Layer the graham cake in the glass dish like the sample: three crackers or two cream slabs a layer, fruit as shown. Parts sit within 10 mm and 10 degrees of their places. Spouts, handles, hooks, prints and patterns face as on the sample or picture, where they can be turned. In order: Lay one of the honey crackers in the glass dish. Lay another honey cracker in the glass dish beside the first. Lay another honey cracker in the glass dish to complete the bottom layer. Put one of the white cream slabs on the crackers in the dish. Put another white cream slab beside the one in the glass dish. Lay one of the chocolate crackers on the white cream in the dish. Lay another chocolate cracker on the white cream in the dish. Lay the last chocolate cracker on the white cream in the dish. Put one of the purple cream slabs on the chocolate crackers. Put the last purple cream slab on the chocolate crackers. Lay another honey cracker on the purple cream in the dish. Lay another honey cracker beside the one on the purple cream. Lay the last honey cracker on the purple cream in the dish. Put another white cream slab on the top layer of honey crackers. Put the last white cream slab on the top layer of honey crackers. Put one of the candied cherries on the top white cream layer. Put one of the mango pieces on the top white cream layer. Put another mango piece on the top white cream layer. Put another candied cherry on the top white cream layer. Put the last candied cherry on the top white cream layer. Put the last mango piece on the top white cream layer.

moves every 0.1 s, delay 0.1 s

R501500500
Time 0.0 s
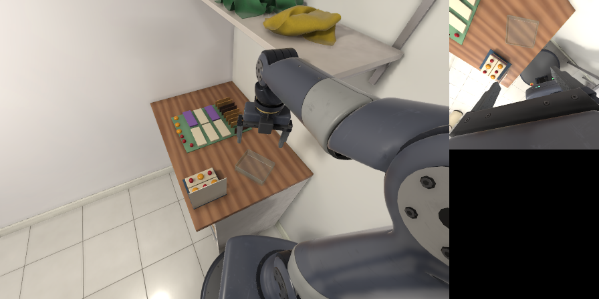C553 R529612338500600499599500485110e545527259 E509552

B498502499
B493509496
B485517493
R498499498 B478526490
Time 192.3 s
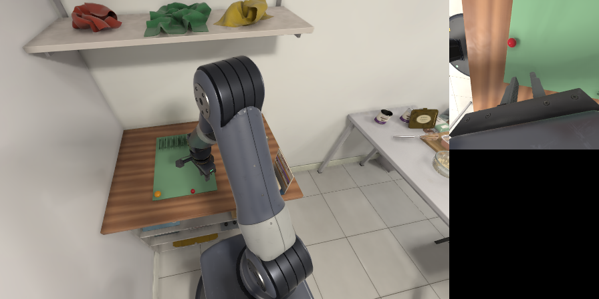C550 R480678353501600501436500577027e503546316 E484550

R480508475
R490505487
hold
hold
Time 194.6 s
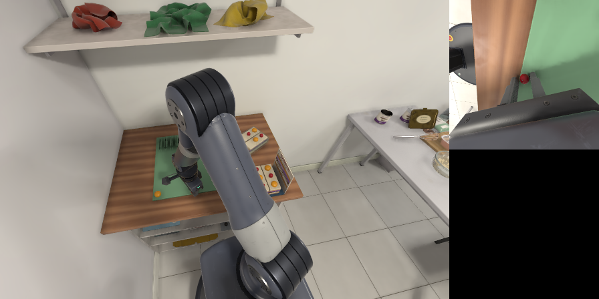C550 R470687344500600500436500577027e493551316 E484550

R500500500500500501497
R501500500
R501500500500500500497
hold
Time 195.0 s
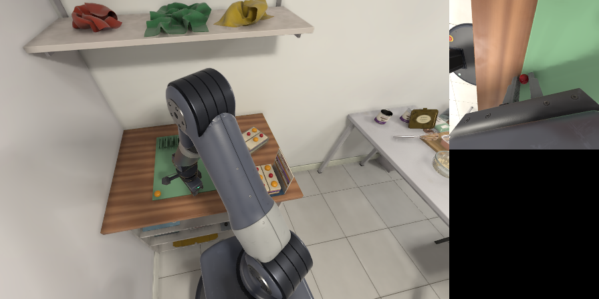C550 R470687344500600500436500577018e493551316 E484550

R501500500500500500497
hold
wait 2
R501487499
R502475500
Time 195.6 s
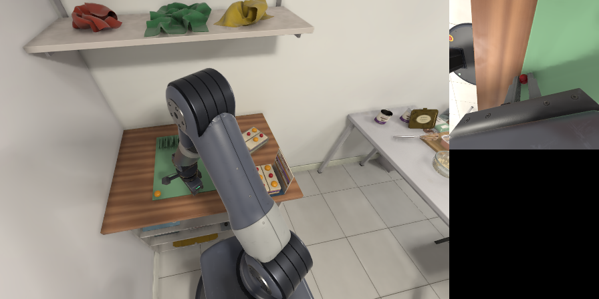C550 R470687344500600500436500577017e493551316 E484550

R508470506
R517472515
R529481527
R540490536
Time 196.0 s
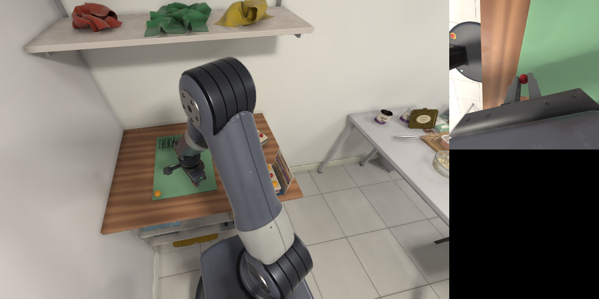C550 R475674349500600500436500577017e500545312 E484550

R544495540
R545495540
R545495540
R545495540
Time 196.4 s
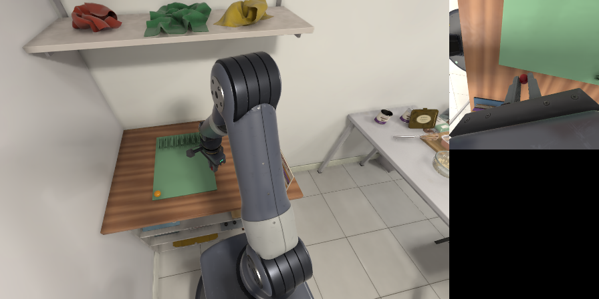C550 R493672366500600499436500577017e511545318 E484550

R545495541
R545495541
R545497540
R544498539
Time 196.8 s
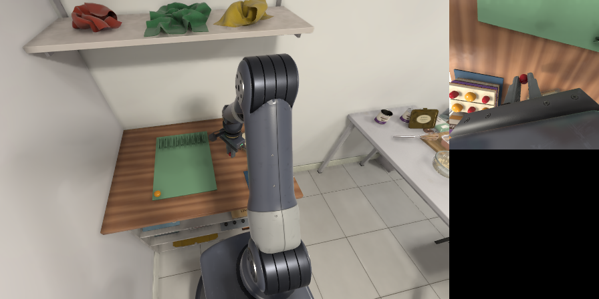C550 R515670386499600499436500577017e524550328 E484550

R543500539
R540501537
R532502529
R524502520
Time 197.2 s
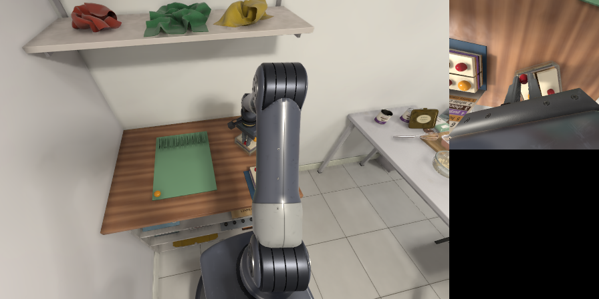C550 R530671400499600499436500577017e530556335 E484550

R512501509
R503500502
hold
hold
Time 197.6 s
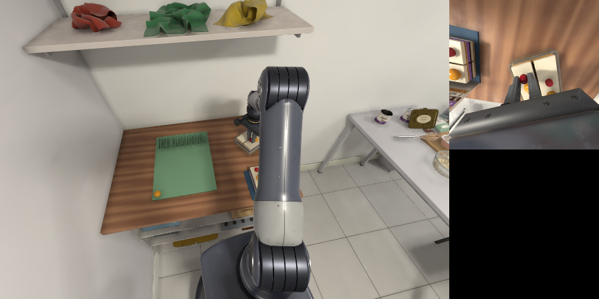C550 R535671404500600499436500577017e534559338 E484550

R500499500501500500500
hold
R500503499
R499511499
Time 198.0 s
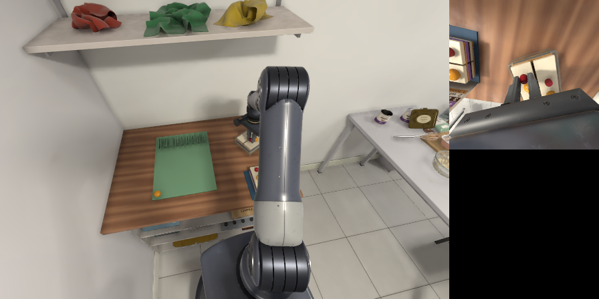C550 R535671404500600500436500577017e534559338 E484550

R499514499
R500512499
R500508499500500500507
hold
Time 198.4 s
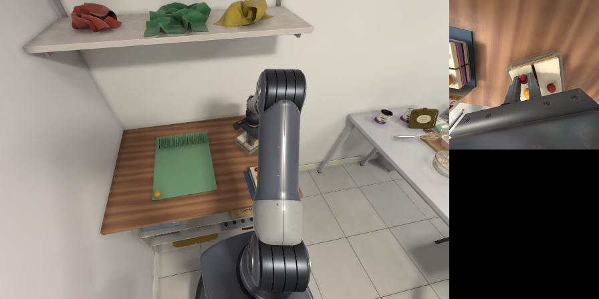C550 R534677404500600500436500577017e533562340 E484550

hold
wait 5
R500499498
hold
hold
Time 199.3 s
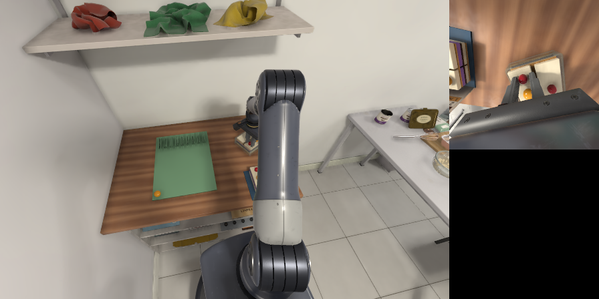C550 R534677404500600500436500577024e533562340 E484550

hold
R499486498
R494475495500500500512
R476480483
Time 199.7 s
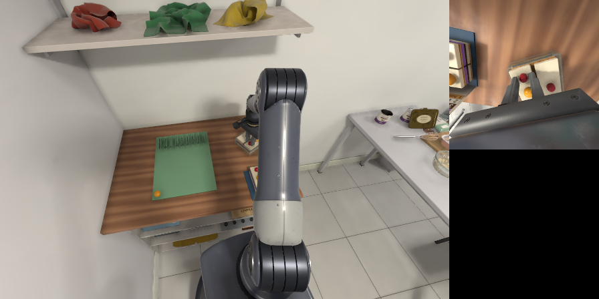C550 R534673404500600500436500577024e533561339 E484550

R458494472
R449501466
R446503464
R445504463
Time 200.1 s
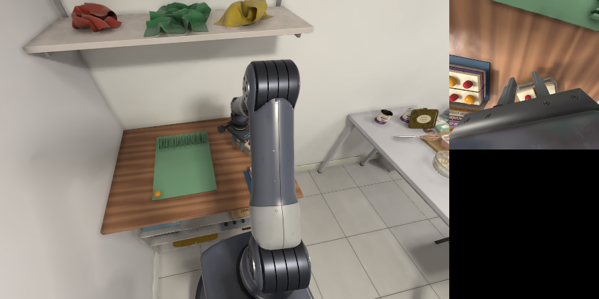C550 R516671392500600500436500577036e525553332 E484550

R445505463
R445505463
R446504464
R446504464
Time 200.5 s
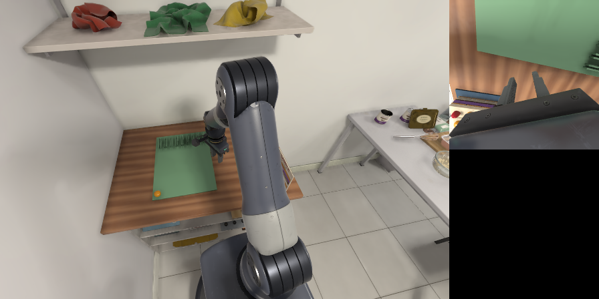C550 R488673374501600500436500577036e509549324 E484550

R447504464
R446504463
R445504464
R446505464
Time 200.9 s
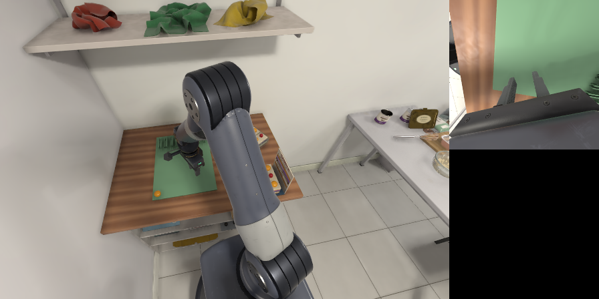C550 R468675360501600501436500577036e500549318 E484550

R446505464
R448506465
R450508466
R460509473
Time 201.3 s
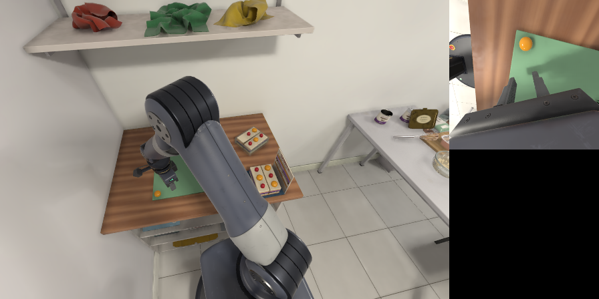C550 R445678345501600501436500577036e486552311 E484550

R472508481
R486505491
hold
hold
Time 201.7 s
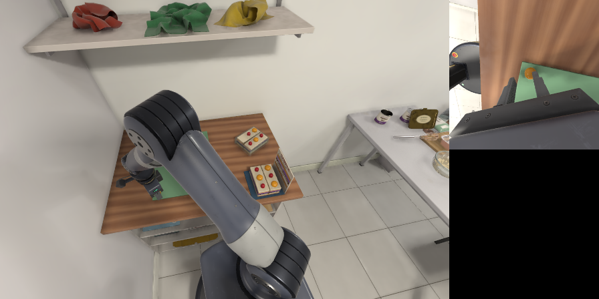C550 R434681338501600501436500577036e478556307 E484550

R501499500
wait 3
R502499501
hold
hold
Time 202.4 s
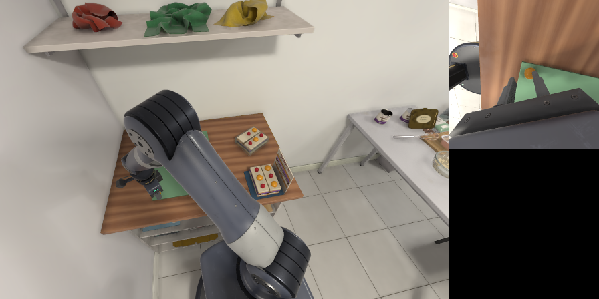C550 R434681338500600500436500577036e478556307 E484550

hold
R497502505
R495506510
R497509508
R499509502
